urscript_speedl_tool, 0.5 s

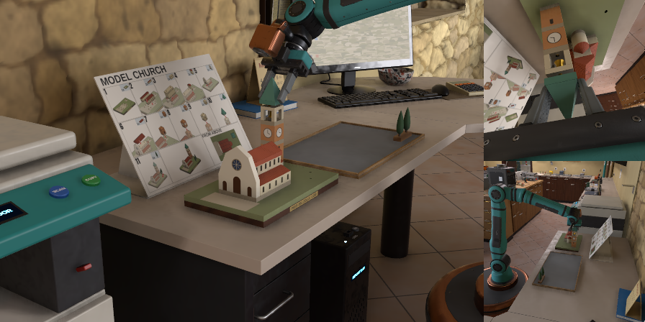R 69 329 1519, -39 75 -54, 81 0 -59, 43. Camera 535, 0 31 95, 100 1 0

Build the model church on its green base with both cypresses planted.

speedl(in_tool([0.009, 0.000, 0.010, 0.00, 0.00, 0.00]), a=5)
rq_move(180)
